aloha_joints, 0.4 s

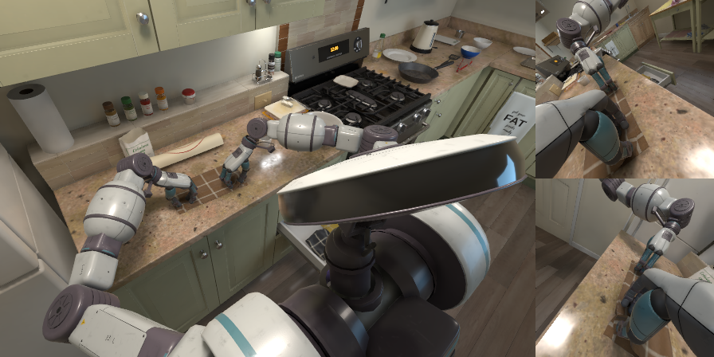R joints 89 50 -78 89 107 -61 -55, 724 -191 936, 0 1 -100, 11 99 1, 29, tips 21 38 153, 29 90 155, 6 84 154. L joints 79 29 -58 80 90 -78 -56, 754 42 936, 1 0 -100, 9 100 0, 24, tips 21 -40 153, 30 -88 154, 6 -82 154. Torso joints 503. Base. Camera 6 254 1796, 54 -46 -71, -62 -79 4
[1.374, 0.505, -1.006, 1.391, 1.577, -1.354, -0.975, 0.20, 0.021, -0.040, 0.153, 0.030, -0.088, 0.154, 0.006, -0.082, 0.154, 1.558, 0.870, -1.370, 1.550, 1.869, -1.063, -0.955, 0.24, 0.021, 0.038, 0.153, 0.029, 0.090, 0.155, 0.006, 0.084, 0.154, 0.503, 0.000, 0.000, 0.000]

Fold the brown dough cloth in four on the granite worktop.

[1.387, 0.510, -0.999, 1.402, 1.583, -1.369, -0.961, 0.38, 0.021, -0.024, 0.154, 0.030, -0.094, 0.155, 0.006, -0.093, 0.155, 1.571, 0.876, -1.360, 1.560, 1.871, -1.080, -0.943, 0.38, 0.021, 0.024, 0.153, 0.029, 0.094, 0.155, 0.006, 0.093, 0.154, 0.503, 0.000, 0.000, 0.000]
